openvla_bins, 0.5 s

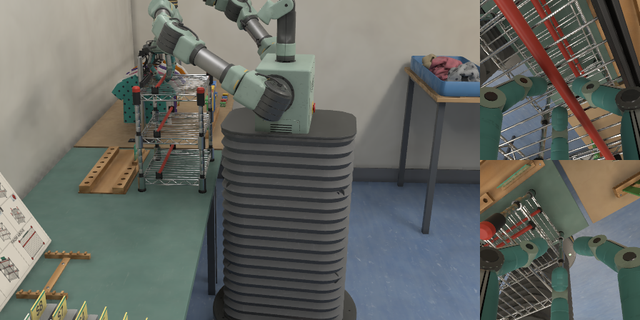R -275 -458 2351, 0 94 35, 91 -14 40, 32, tips 0 -23 147, 21 12 147, -21 12 147. L -274 -304 2130, 0 94 35, -100 -2 5, 30, tips 0 23 147, 20 -11 147, -20 -12 147. Base. Camera 850, 0 -94 -35

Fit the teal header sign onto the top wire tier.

109 144 103 117 154 136 37 128 129 128 127 128 128 130 128 128 120 117 75 128 128 128 54 128 128 128 128 128 128 128 128 128 128 128 128
